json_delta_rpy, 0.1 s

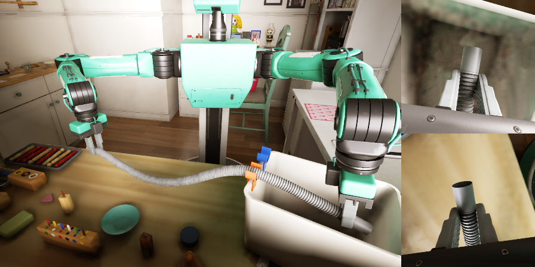R 471 -441 81, -2 0 -100, -89 46 1, 22. L 812 237 153, 6 13 -99, 90 -44 0, 23. Camera 1134 -51 512, -88 -2 -48, -3 100 0

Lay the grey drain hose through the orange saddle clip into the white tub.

{"right": {"position": {"x": 5.0, "y": 8.3, "z": -13.3}, "grip": 0.00}, "left": {"position": {"x": -2.2, "y": 0.5, "z": -16.2}, "rotation": {"roll": -1.0, "pitch": 0.6, "yaw": 0.6}, "grip": 0.00}}
